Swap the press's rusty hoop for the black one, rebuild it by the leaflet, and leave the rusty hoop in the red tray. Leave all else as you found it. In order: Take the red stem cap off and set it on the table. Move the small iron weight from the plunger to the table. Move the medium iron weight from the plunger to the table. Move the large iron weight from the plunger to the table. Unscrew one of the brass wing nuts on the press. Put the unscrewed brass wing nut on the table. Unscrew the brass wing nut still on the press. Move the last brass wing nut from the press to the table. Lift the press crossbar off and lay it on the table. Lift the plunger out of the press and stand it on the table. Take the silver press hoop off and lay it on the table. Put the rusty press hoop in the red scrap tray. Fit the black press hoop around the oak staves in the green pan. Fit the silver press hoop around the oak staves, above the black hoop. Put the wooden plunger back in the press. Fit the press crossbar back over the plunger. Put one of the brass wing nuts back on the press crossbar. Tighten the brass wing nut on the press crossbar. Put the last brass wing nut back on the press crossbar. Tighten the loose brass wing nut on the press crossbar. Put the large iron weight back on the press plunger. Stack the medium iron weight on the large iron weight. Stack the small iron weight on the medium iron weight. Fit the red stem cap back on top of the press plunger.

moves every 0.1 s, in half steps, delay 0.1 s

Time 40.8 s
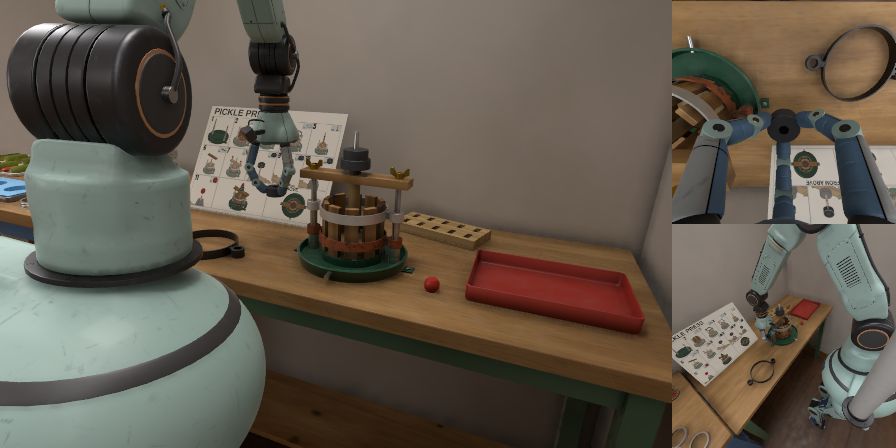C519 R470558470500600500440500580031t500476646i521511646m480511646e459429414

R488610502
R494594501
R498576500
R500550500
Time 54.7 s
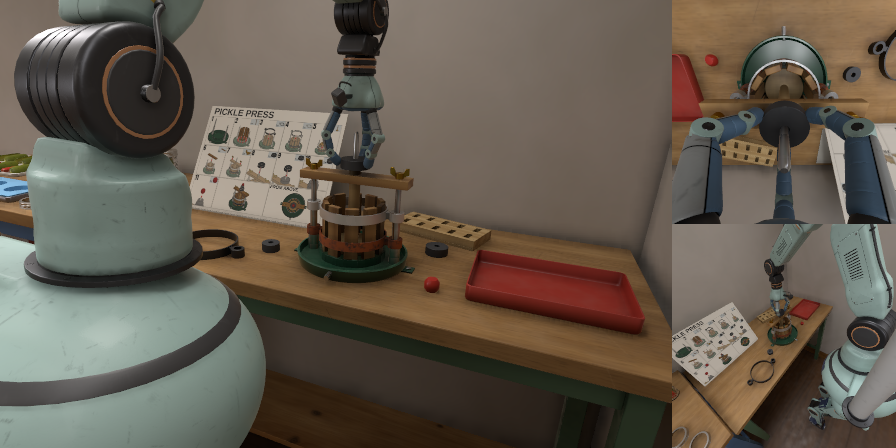C519 R511538459500600500441500581053t500466647i531518646m471517647e472425402

R500498498t500514496i483490494m516491494
R500486500
R500472500
R500454500
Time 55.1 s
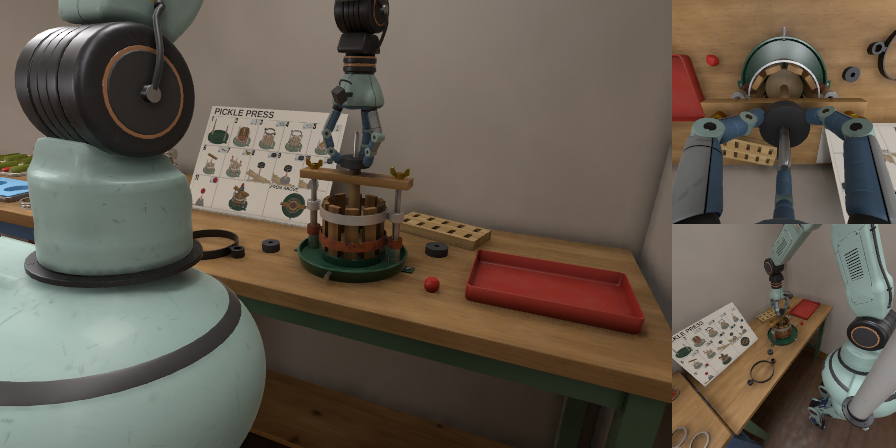C519 R511537459500600500441500581050t500468646i529517646m472516646e471424401

R500442500
R500438500
R500438500
R500438498
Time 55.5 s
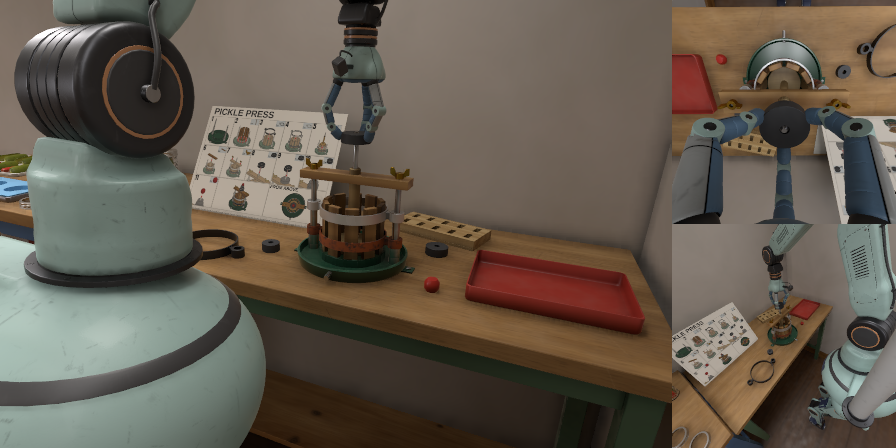C519 R511525459500600500441500581050t500468646i529517646m472516646e468421397

R498440500
R490452499
R478472495
R459502490
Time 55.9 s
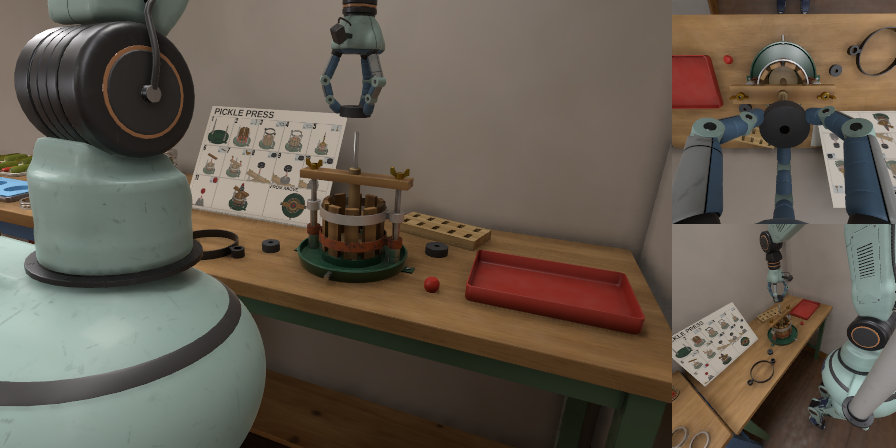C519 R509514459500600500441500581050t500468646i529517646m472516646e465419393

R441528488
R429552486
R426566484
R427576484
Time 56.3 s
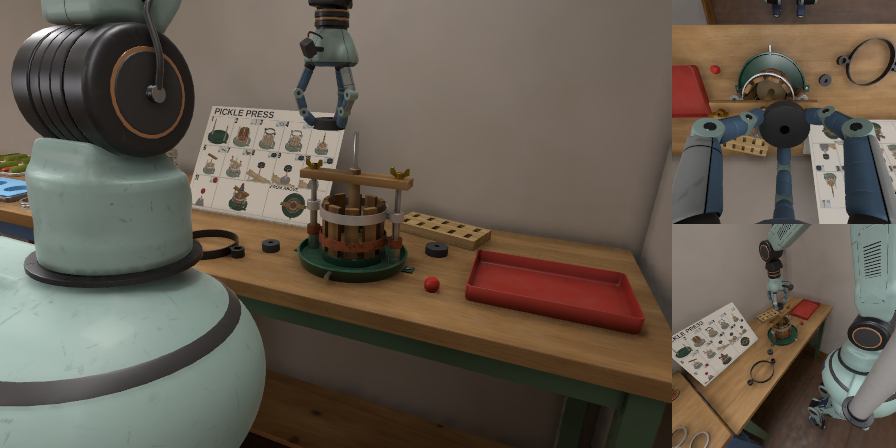C519 R496522456501600500441500581050t500468646i529517646m472516646e461417390

R431582485
R437584487
R443588488
R449590489
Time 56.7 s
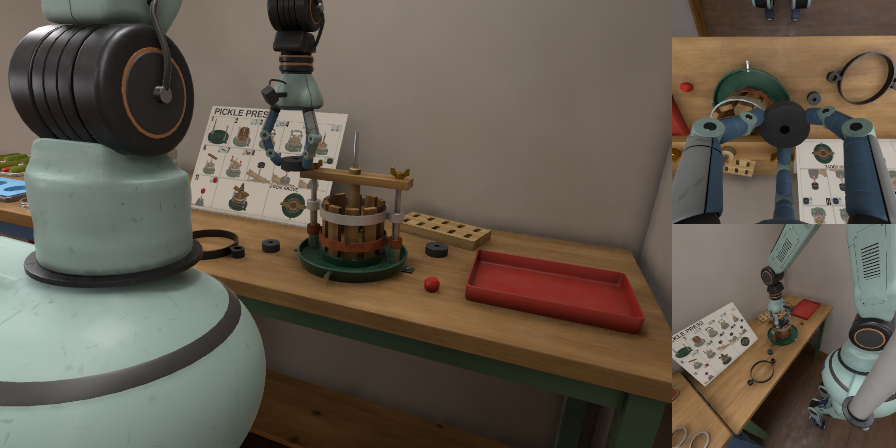C519 R482540453501600500441500581050t500468646i529517646m472516646e459418393

R453594488
R461598491
R467600493
R475600494
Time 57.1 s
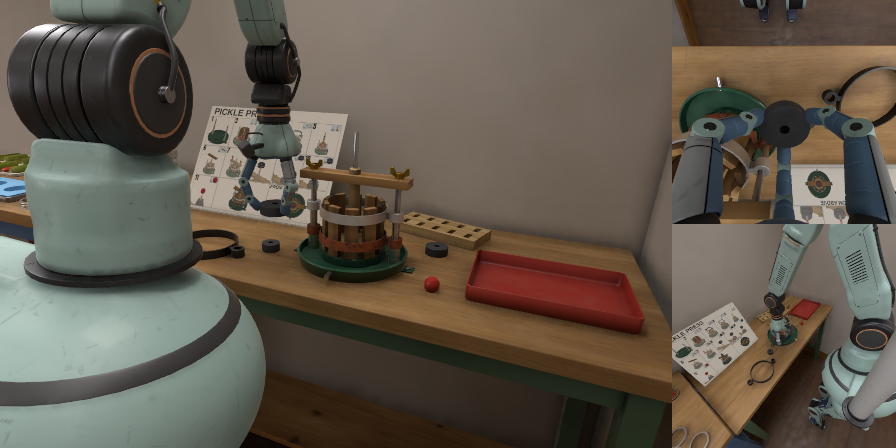C519 R472561450500600500441500581050t500468646i529517646m472516646e460424406

R482598496
R492582497
R498566498
R500542498
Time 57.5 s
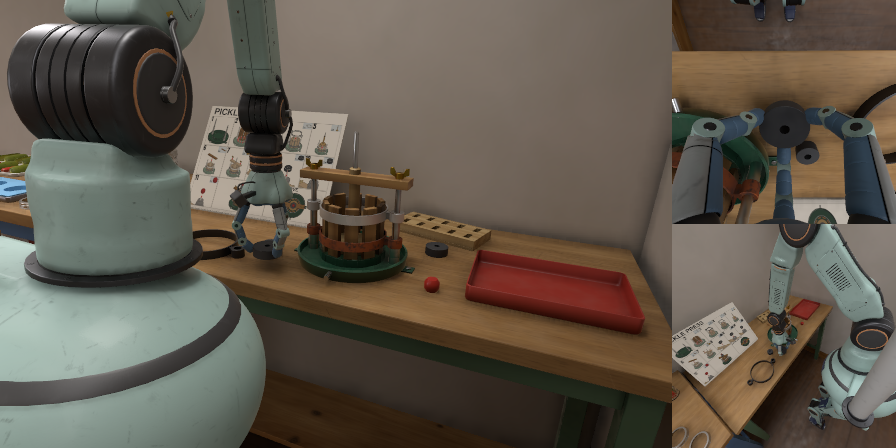C519 R469581450500600500441500581050t500468646i529517646m472516646e463436422

R500526498t500510497i487492496m511494496
R500512500t500503499i496497499m504498499
Rt500499500i501501500m499501500
Rt500497500i503502500m497501500
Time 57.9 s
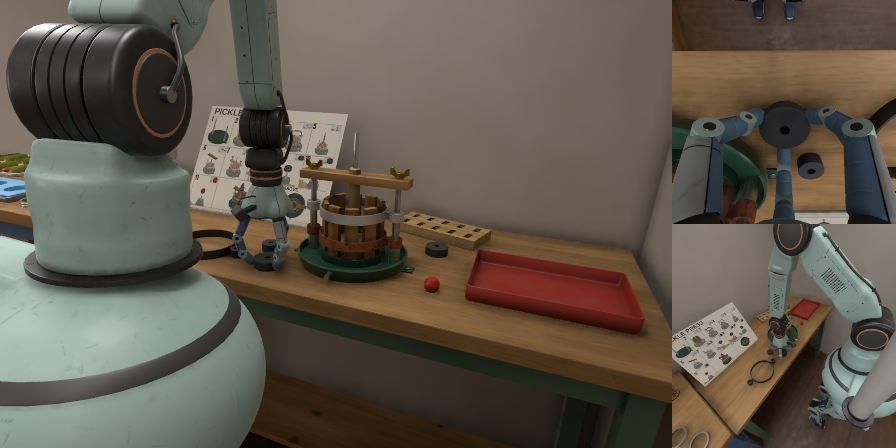C519 R469586450500600500441500581051t500467646i530517646m471516646e464440427

Rt500495500i504502500m496502500
Rt500491500i507504500m492504500
Rt500493500i505502500m494504500
Rt500496500i503501500
